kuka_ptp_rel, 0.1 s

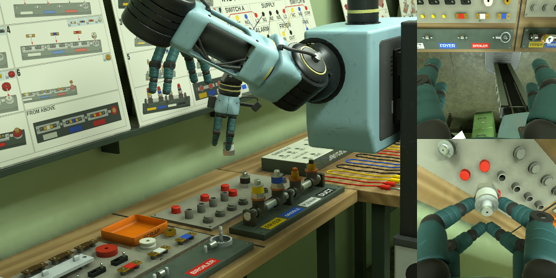R joints 74 44 -76 90 76 -81 -82, 557 -189 154, 16 11 -98, -60 80 -1, 24, tips 19 -20 130, 19 20 131, -19 6 128, -19 -7 128. L joints 142 56 -110 118 -54 98 -30, 359 203 388, 0 0 -100, 0 -100 0, 112, tips 19 66 131, 19 -66 131, -19 -66 131, -19 66 131. Torso joints 736. Base. Camera -544 1279 597, 60 -77 -23, -79 -60 -5

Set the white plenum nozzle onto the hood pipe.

R: PTP_REL {A1 -1.10, A2 3.89, A3 0.43, A4 5.88, A5 0.20, A6 0.31, A7 0.69}
R: GRIP(8.5)
